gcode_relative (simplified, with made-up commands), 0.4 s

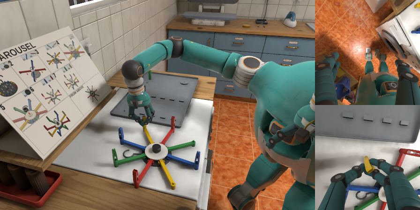R 491 -374 53, -14 2 -99, -74 66 11, 0, tips 0 -10 144, 12 13 147, -12 -1 143. L 346 136 206, 0 0 -100, 0 -100 0, 126, tips 0 75 145, 12 -74 147, -12 -74 147. Base. Camera 807 272 589, -43 -73 -54, -86 51 -1

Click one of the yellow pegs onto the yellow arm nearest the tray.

T1 G91 G1 X-0.1 Y-1.0 Z21.6 A0.0 B0.0 C0.0 S21.2
T1 M100 (thumb) 0.0 -13.2 1.4
T1 M100 (index) 0.0 9.2 -0.5
T1 M100 (middle) 0.0 15.6 3.2
